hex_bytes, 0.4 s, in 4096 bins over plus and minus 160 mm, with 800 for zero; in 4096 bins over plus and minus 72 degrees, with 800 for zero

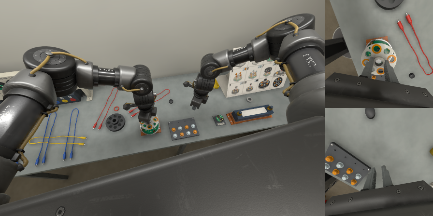R 185 670 399, 0 100 0, 45 0 89, 17. L -71 638 302, 0 100 0, 20 0 98, 29. Base. Head -15 60. Camera 1543, 0 87 50, 100 0 0

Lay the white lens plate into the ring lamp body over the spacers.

800800800800800800D818018039DC800800800C37800800800800800
